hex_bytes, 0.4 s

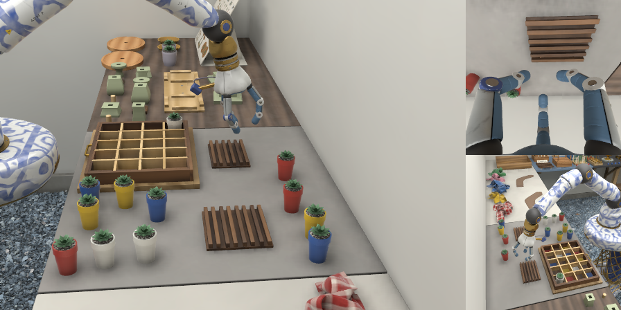R 34 526 1268, 25 97 2, 40 -12 91, 50, tips 0 -33 147, 28 16 146, -28 16 147. Base. Camera 639, 1 44 90, 100 -2 0

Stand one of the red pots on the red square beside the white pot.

3056E09497DB816757A70800800800800800800800800800800800800
